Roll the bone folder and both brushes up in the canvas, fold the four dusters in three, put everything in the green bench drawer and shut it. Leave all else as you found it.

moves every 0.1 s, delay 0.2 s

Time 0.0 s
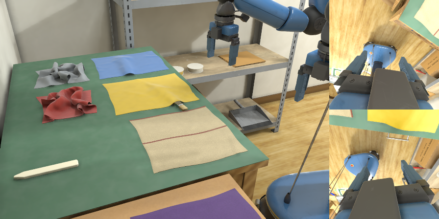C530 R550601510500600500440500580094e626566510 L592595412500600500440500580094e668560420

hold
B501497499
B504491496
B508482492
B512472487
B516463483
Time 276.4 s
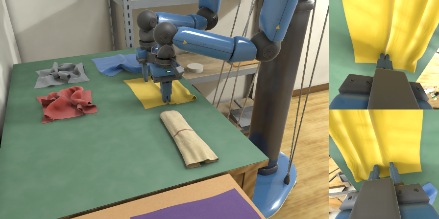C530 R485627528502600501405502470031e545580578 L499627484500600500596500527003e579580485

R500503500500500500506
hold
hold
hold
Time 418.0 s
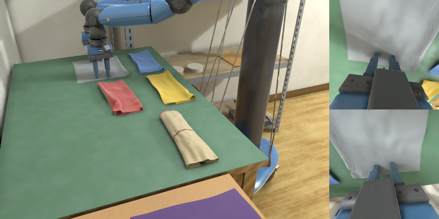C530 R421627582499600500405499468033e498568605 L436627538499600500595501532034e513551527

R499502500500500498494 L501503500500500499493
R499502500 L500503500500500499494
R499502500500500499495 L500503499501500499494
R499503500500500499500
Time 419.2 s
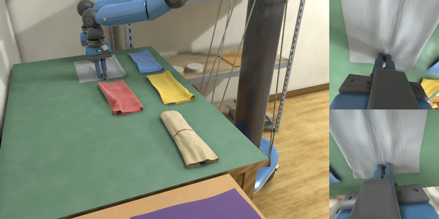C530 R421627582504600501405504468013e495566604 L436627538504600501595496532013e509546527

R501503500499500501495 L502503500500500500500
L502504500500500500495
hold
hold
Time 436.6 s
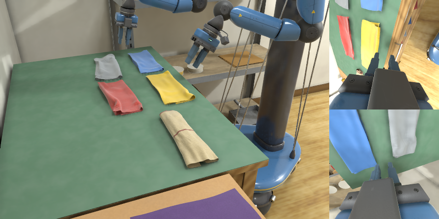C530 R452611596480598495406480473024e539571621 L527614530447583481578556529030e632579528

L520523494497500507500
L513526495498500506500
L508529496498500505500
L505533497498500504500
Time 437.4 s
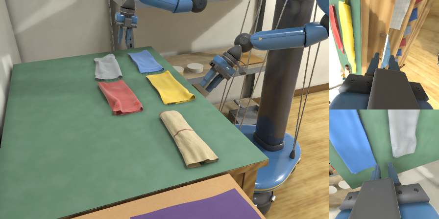C530 R452611596480598495406480473024e539571621 L539638526434571476567570525030e653573523

hold
L499501499
L497502499499500500500
L496503498
L496503498
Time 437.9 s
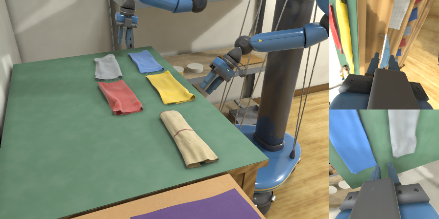C530 R452611596480598495406479473024e539571621 L539639525434571476567570525030e652573523

L497504498
L497504499
L497504499
L496503498
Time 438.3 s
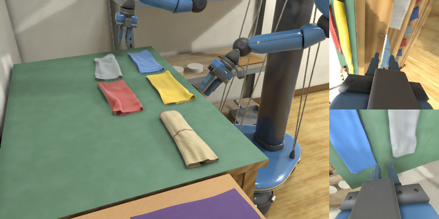C530 R452611596480598495406480473024e539571621 L537641525434571475567571524030e651574524

L496504498
L496504499
L497503499
L497503498
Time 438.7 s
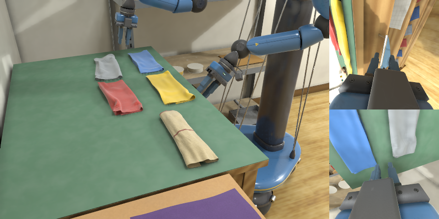C530 R452611596480598495406480473024e539571621 L535642524434571475567571524030e649575525

L496504498
L496504499
L496504499
L497504498
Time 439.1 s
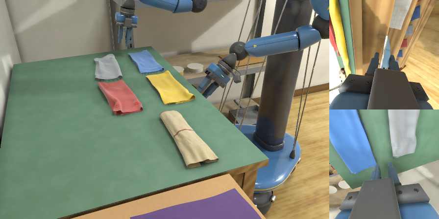C530 R452611596480598495406479473024e539571621 L533644523434571475567571524030e647575526

L497503498
L496503499
L496504499
L497504498
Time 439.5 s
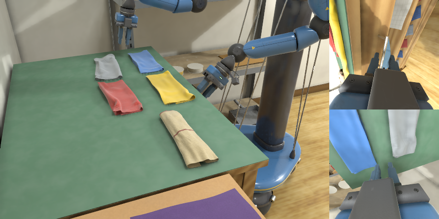C530 R452611596480598495406480473024e539571621 L532645523434571475567571524030e645576527

L497503498
L496503498
L496504499500500500497
L497504499
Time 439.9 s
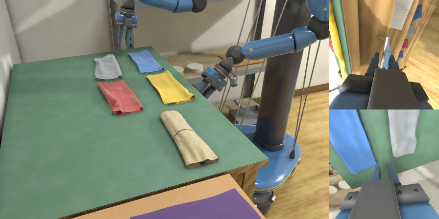C530 R452611596480598495406480473024e539571621 L530647522434571475567571524030e643577528

L496503498
L496504498
L497504498
L497503499
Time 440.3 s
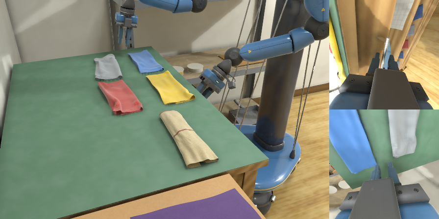C530 R452611596480598495406480473024e539571621 L529649521434571475566571524027e641577529

L497503499
L498502499
hold
hold
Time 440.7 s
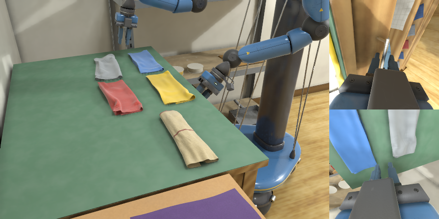C530 R452611596480598495406480473024e539571621 L527651521434571475567571524027e640578529

hold
L500500500500500500473
hold
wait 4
L502501501500500500500
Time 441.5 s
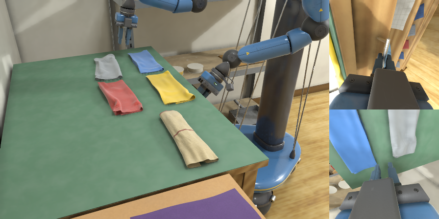C530 R452611596480598495406480473024e539571621 L527651520433570475566571524010e639578529

hold
hold
hold
L503501501
L505501502
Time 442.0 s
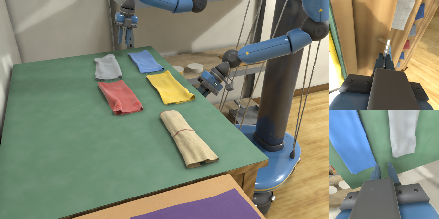C530 R452611596480598495406480473024e539571621 L527651520433570475566571523010e639578529

L507501503
L510501503
L511501504
L512501504
L512501504
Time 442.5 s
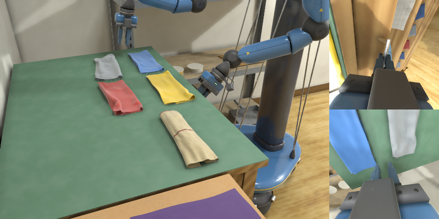C530 R452611596480598495406480473024e539571621 L527651521433570475566572523010e640578529

L512501504
L511501504
L511501504
L512501504
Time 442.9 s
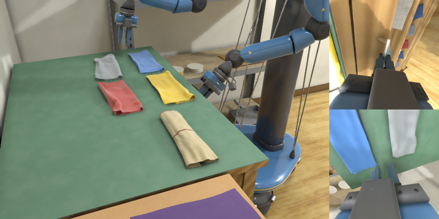C530 R452611596480598495406480473024e539571621 L530651521433570475566572523010e642577528

L512501504
L512501504
L512501504
L511501504
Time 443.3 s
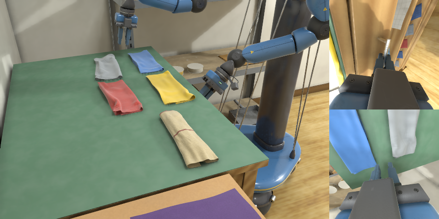C530 R452611596480598495406480473024e539571621 L532651522433570475566572523010e644576527

L511501504
L512501504
L512501505
L512501504
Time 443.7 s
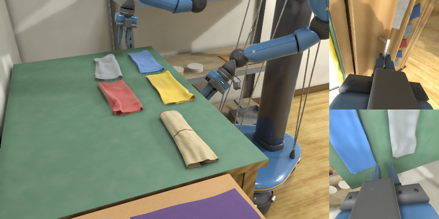C530 R452611596480598495406480473024e539571621 L534651523433570475566572523010e646576526

L511501504
L511501504
L511501504
L511501504
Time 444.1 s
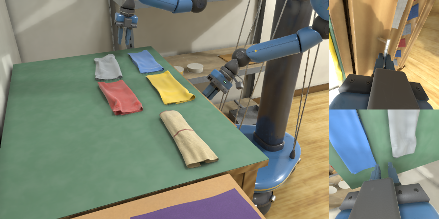C530 R452611596480598495406480473024e539571621 L537651524433570475566572523010e647575525

L511501504
L510501504
hold
hold
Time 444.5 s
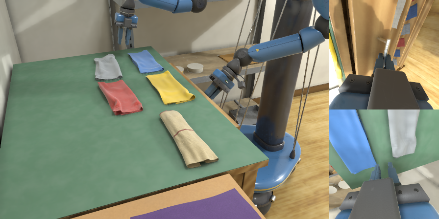C530 R452611596480598495406480473024e539571621 L539651525433570475566572523010e649574523

hold
L507501503501500498500
L510501503502500497500
L511501504502500496500
L512501504502500495500
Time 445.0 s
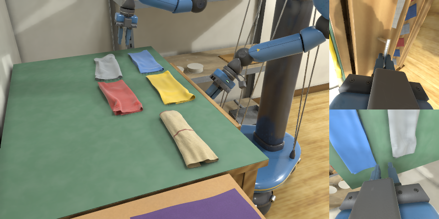C530 R452611596480598495406480473024e539571621 L540651525433570475566571523010e649574523

L512502504503500495500
L512502504503500495500
L513502504503500495500
L513502504502500495500
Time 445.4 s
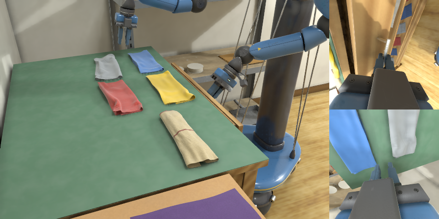C530 R452611596480598495406480473024e539571621 L542651526437574476570568524010e650574523

L512502504502500495500
L512502504503500495500
L513502504503500495500
L513502504502500495500
